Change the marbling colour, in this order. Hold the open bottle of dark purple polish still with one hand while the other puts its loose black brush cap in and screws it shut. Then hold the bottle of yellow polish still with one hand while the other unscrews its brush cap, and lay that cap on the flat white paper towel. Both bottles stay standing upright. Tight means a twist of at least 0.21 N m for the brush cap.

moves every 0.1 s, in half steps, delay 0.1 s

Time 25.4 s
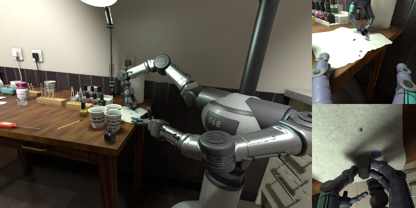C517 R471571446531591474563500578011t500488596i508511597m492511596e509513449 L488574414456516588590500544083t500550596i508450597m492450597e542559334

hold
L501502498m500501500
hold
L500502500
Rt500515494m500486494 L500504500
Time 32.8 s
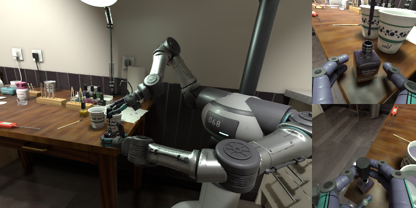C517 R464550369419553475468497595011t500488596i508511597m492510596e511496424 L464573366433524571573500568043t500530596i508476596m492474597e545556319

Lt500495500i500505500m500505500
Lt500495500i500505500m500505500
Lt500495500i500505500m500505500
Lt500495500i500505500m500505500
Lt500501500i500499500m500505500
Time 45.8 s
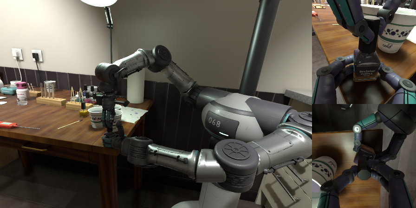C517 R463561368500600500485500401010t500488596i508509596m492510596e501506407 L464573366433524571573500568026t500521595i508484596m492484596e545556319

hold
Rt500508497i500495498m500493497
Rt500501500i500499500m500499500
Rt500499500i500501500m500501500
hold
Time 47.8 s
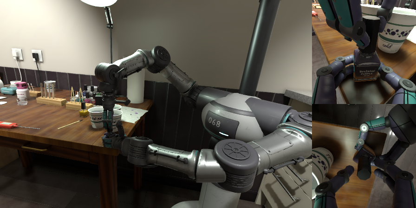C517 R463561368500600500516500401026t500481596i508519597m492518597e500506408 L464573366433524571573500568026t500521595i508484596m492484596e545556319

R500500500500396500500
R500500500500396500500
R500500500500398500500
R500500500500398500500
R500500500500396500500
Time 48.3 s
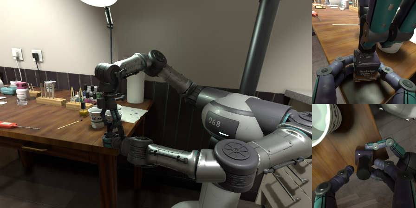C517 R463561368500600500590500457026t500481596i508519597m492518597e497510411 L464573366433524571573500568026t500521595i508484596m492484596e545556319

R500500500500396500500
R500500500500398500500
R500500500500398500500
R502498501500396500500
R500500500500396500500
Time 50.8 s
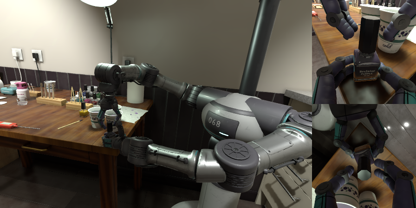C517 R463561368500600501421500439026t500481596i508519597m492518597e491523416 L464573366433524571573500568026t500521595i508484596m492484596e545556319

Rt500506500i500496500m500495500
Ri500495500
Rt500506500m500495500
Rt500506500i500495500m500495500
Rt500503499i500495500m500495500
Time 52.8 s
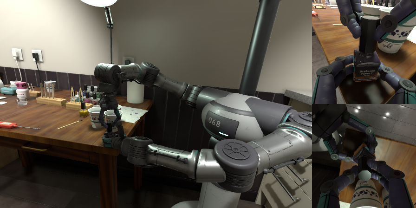C517 R463561368500600501400500502009t500489595i508509596m492510596e491521416 L464573366433524571573500568026t500521595i508484596m492484596e545556319

R500498500500598500500
R500498500500600500500 Lt500464479m500532479
R500498500500600500500
R502498501500598500500
R502498501499598502500
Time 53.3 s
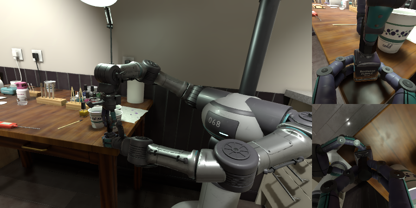C517 R463561368500600501435500576009t500489595i508509596m492510596e492520415 L464573366433524571573500568026t500521595i508484596m492484596e545556319

R500498500499598502500
R500498500500598500500
R500498500500600500500
R501498498500600500500
R500498500500598500500
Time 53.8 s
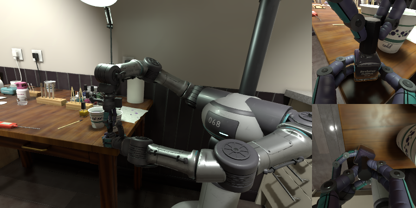C517 R463562368500600501522499597009t500489595i508509596m492510596e493517415 L464573366433524571573500568026t500521595i508484596m492485596e545556319

R502498501499598502500
R502498501499598502500
R501500498500598500500
R500500500500598500500
R500498500500588500500
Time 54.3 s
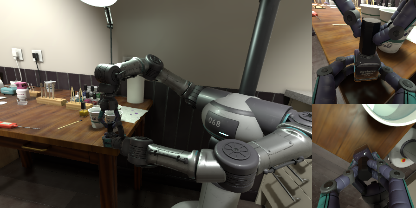C517 R463562368500600501591500541009t500489595i508509596m492510596e494515413 L464573366433523571573500568026t500521595i508484596m492485596e545556318

R500498500500576500500
R500498500500562500500t500525483i500479487m500477487
R500500500499552502500t500528480i500476485m500474485
R500500500499544502500t500530476i500474482m500472482
R501498498500534500500t500532472i500472480m500470479
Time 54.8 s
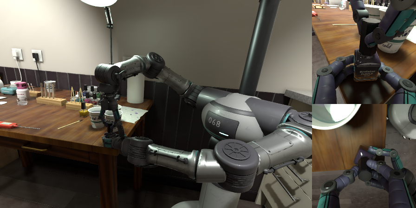C517 R463562368500600500598500480008t500490595i508509596m492510596e496513412 L464573366434524571573500568025t500521595i508484596m492485596e545556319

R499498497500520500500
hold
hold
R500500500
hold
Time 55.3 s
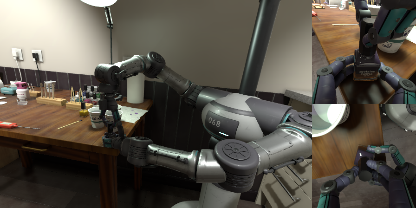C517 R463562368500600501595500468008t500490595i508509596m492511596e496512412 L464573366434523571573500568025t500521595i508484596m492485596e545556319

hold
hold
hold
hold
hold
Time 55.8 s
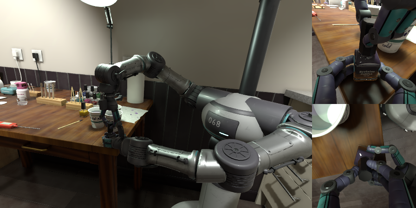C517 R463562368500600500595500468008t500490595i508509596m492511596e496512412 L464573366434523571573500568025t500521595i508484596m492485596e545556319

hold
R498500499500518500500
R498500496499534502500
R498500496499526502500t500531473i500472479m500469477
hold
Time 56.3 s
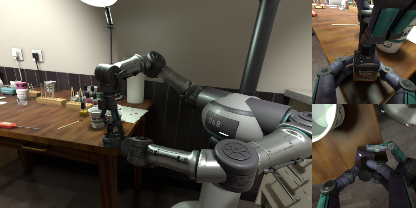C517 R463562368500600500589500455008t500490595i508509596m492511596e496512412 L464573366434523571573500568025t500520595i508484596m492484596e545556319

hold
hold
hold
hold
hold
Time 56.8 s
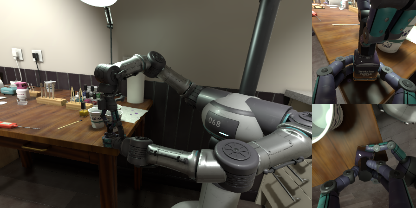C517 R463562368501600501589500454008t500490595i508509596m492511596e496512411 L464573366434523571573500568025t500520595i508484596m492484596e545556319

hold
hold
Lt500466481i500531481m500531481
R498500499499496502500 L499500502t500482494i500517493m500517493
R499500497499490502500 Lt500501500i500501500m500501500
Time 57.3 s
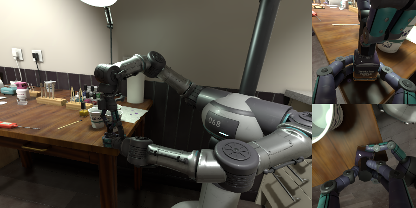C517 R463562368501600501589500455008t500490595i508509596m492511596e496512411 L464573366434523571573500568025t500520595i508484596m492484597e545556319

R499500497499490502500t500531474 Li500499500m500499500
R498500499500492500500 L501498503t500501500
Lt500501500i500500499m500500499
Lt500502500i500500499m500500499
Lt500505500i500496499m500496499
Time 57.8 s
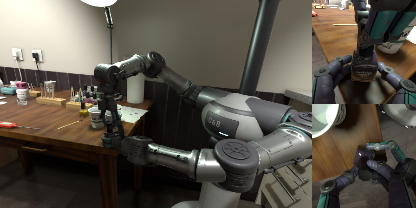C517 R463562367501600500592500461008t500490595i508509596m492510596e496512411 L464573366434524571573500568031t500522595i508480597m492480597e545556318

R500494500 L502498497t500509501i500490500m500490500
R499470502t500529478i500473481m500471479 L513486482t500512501i500486500m500485499
R500440504499498502500t500524485i500477485m500475484 L527474467500496500500t500513501i500486500m500486500
R498412511499494502500t500523486i500478486m500476485 L535460453500486500500t500509500i500491500m500491500
R496400523500488500500t500526483i500476484m500474482 L536450447500474500500t500504500i500496500
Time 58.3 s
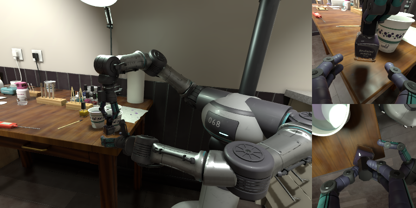C517 R463550369500600500593500463008t500490595i508509596m492510596e498509412 L469567360430524568570500572061t500537596i508465597m492465597e549550308

R490410552501482498500t500529479i500474481m500472480 L532446447500468500500m500499500
R481428582500480500500t500531475i500472479m500470477 L526448448501468498500
R475456604500478500500 L522456452501474498500
R474482617500474500500i500472478 L516468458500482500500
R473498622500474500500 L503494476500490500500
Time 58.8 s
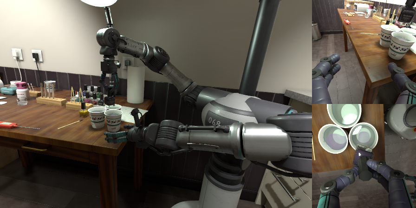C517 R457534392500600500598500482008t500490595i508509596m492510596e500507423 L476555346416524548549499587062t500537596i508464597m492464597e558528299

R472502621500474500500 L492516493
R472510621500474500500 L493518500
R474520617500474500500
R476540605500478500500
R480560588500480500500
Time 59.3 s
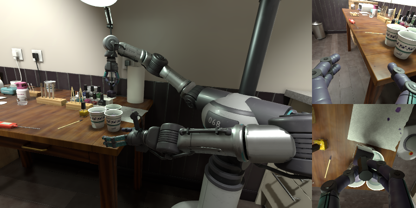C517 R450539423501600499600499505008t500490595i508509596m492510596e501514438 L474558345415524547548499588062t500537596i508464597m492464597e557530299

R485570568500484500500
R489570549500488500500
R491562534
R494554525
R497540512t500529479i500473480m500471478
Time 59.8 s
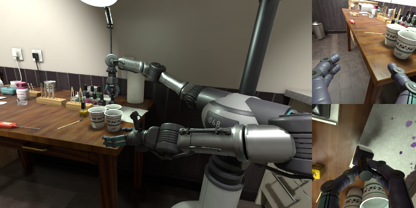C517 R447556436501600499599499515008t500490595i508509596m492510596e501523445 L474558345415524547548499588062t500537596i508464597m492464597e557530299

R500526504t500524486i500477485m500475483
R500516500t500523487i500478486m500476484
R500510500
hold
hold
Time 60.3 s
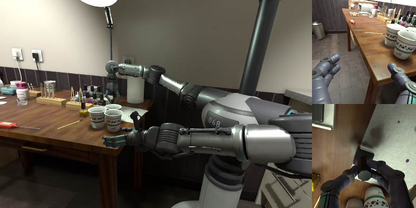C517 R447562437501600499599499514009t500489596i508509596m492509596e501526448 L474558345415524547548499588062t500537596i508464597m492464597e557530299

Rt500525486
Rt500519491i500483491m500481490
Rt500507497i500494497m500493497
Rt500499500i500501500m500501500
hold
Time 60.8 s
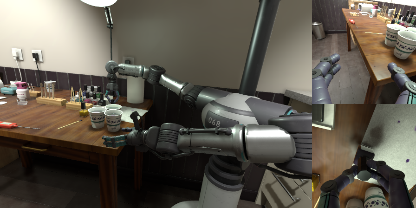C517 R447562437501600499599499514010t500488596i508509596m492510596e501526448 L474558345415524547548499588062t500537596i508464597m492464597e557530299

Ri500501500m500501500
Rt500499500i500501500m500501500
Rt500497500i500503500m500503500
Rt500493500i500509500m500507500
Rt500490500i500514500m500513500
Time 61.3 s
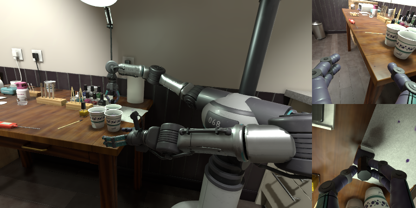C517 R447562437501600499599499514015t500485596i508512596m492513596e501526448 L474558345415524547548499588062t500537596i508464597m492464597e557530299

Rt500490500i500513500m500512500
Ri500508500
Rm500504500
hold
hold
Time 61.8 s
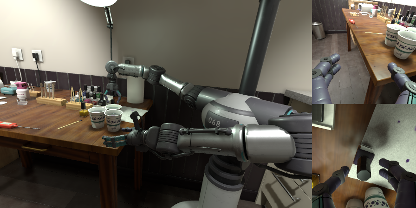C517 R447562437501600499599499514039t500475596i508525596m492525596e501526448 L474558345415524547548499588062t500537596i508464597m492464597e557530299

R500498500
R500496500
R500490500
R499472497
R494456494501494503500
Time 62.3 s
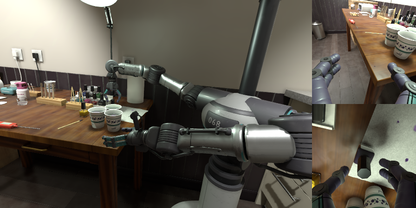C517 R447560437501600499599499514039t500474596i508525596m492525596e501526447 L474558345415524547548499588062t500537596i508464597m492464597e557530299

R483458485500472512500
R474468477500448523500
R472480474503436530500
R473490475506434532500
R474496477510434534500
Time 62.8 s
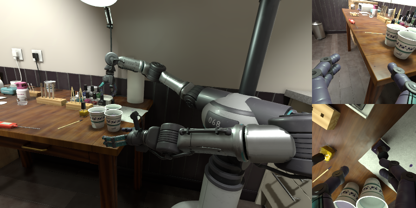C517 R441552432484599498584515552039t500474596i508525596m492525596e500522445 L474558345415524547548499588062t500537596i508464597m492464597e557530299

R474496477513436533500
R474496477517438534500
R474498477520440533500
R474498477524440533500
R472498476529442534500
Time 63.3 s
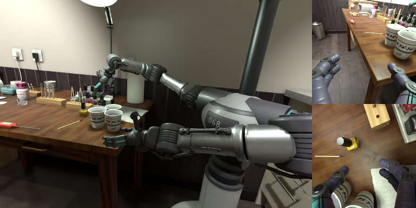C517 R433551426456590494533522592039t500474596i508525596m492525596e502524448 L474558345415524547548499588062t500537596i508464597m492464597e557530299

R469504474530444535500
R468512476530450532500
R473522483522466522500
R479526492512484512500
R489518498
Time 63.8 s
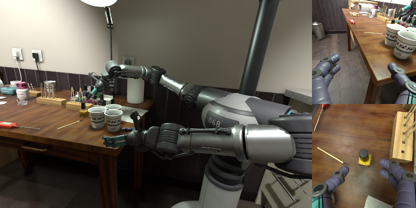C517 R425554420437577492488501599039t500474596i508525596m492525596e501527449 L474558345415524547548499588062t500537596i508464597m492464597e557530299

hold
R500500500500500500500
hold
R500500500t500502500i500498500m500498500
R491512499t500505500i500495500m500495500
